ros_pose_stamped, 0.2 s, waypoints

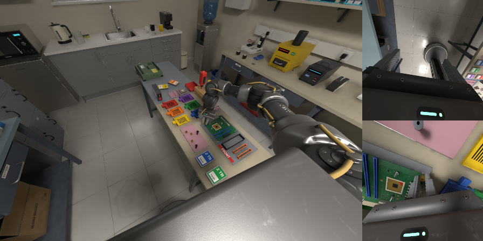R 555 -396 40, 0 0 -100, 76 65 0, 15. L 477 416 438, 0 0 -100, 0 -100 0, 110. Base. Camera 121 -30 704, 59 -25 -77, -39 -92 0
right_pose: {position: {x: 0.5554, y: -0.3960, z: 0.0401}, orientation: {x: -0.418, y: -0.909, z: 0.001, w: 0.002}}
right_gripper: {position: 0.0147}
left_pose: {position: {x: 0.4773, y: 0.4159, z: 0.4375}, orientation: {x: 1.000, y: 0.000, z: 0.000, w: 0.000}}
left_gripper: {position: 0.1100}
base: {forward: 0.0000, left: 0.0000, turn_left: 0.000}

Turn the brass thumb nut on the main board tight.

right_pose: {position: {x: 0.5560, y: -0.3951, z: 0.0424}, orientation: {x: -0.196, y: -0.981, z: 0.000, w: 0.002}}
right_gripper: {position: 0.0297}
left_pose: {position: {x: 0.4772, y: 0.4162, z: 0.4374}, orientation: {x: 1.000, y: 0.000, z: 0.000, w: 0.000}}
base: {forward: -0.0002, left: 0.0000, turn_left: -0.001}
